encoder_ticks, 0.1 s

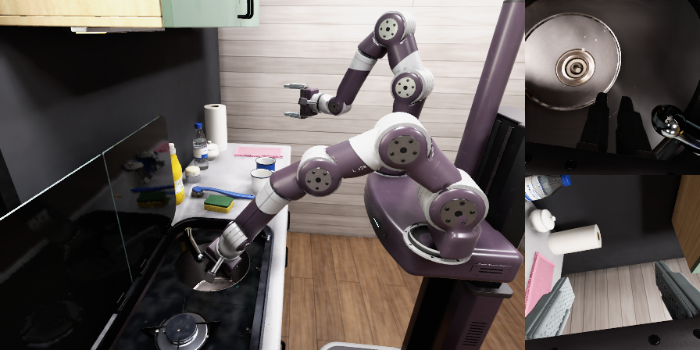R joints 37 -6 22 140 0 -62 90, 398 -449 1249, 79 -61 -8, 6 -6 100, 94. L joints -8 46 61 38 67 16 -169, 594 58 841, 43 -31 -85, 79 -33 52, 15. Torso joints 778. Camera 379 752 1504, 9 -90 -43, -99 -10 1
2475,1980,2302,3638,2052,1348,3078,94,1959,2574,2738,2478,2805,2229,126,15,778

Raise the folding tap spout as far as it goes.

2474,1989,2287,3646,2053,1346,3077,94,1989,2548,2887,2311,2893,2289,103,15,777
